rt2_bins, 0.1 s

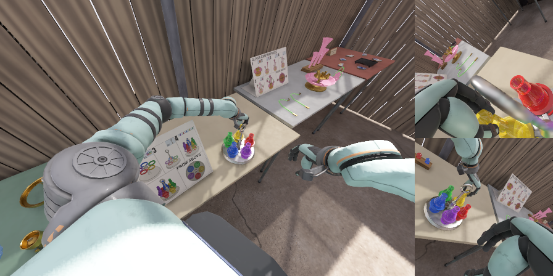R 410 -39 284, 0 0 -100, 86 51 0, 38, tips 12 14 105, 20 65 106, 6 64 105. L 611 229 135, 6 0 -100, -92 38 -6, 12, tips 12 -25 104, 20 -48 105, 5 -51 105. Base. Head 37 47. Camera 77 46 677, 51 40 -76, 59 -80 -3

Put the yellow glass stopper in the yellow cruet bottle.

0 128 128 128 128 128 128 134 128 128 128 128 128 128 128 128 128 128 128 129 128 128 128 255 126 133 129 129 125 129 128 126 129 128 128 128 128 128
